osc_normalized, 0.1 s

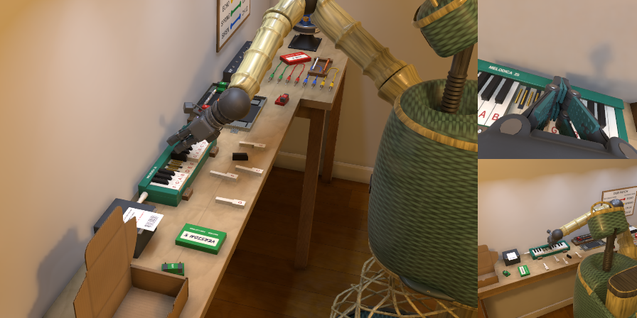R 754 8 85, 73 -2 -68, -3 -100 0, 0. Camera 240 1367 973, 20 -82 -54, -97 -25 3

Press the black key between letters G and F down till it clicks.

[0.003, 0.003, -0.013, 0.000, 0.000, 0.000, 1.00]
